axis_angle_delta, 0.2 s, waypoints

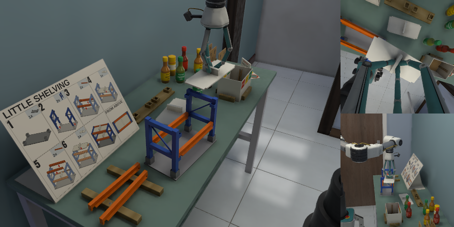R 480 -246 216, 0 -3 -100, -16 -99 3, 6, tips 0 -13 199, 5 5 198, -6 5 198. Base. Camera 126 614 636, 43 -72 -55, -86 -51 0

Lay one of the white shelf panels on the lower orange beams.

position: -0.2 6.7 1.2; rotation: -0.77 0.24 0.59 1.7; gripper: 0.0; thumb: 0.0 1.6 -0.5; index: -0.7 -1.3 -0.5; middle: 0.7 -1.1 -0.4
base: 0.0 0.0 0.0
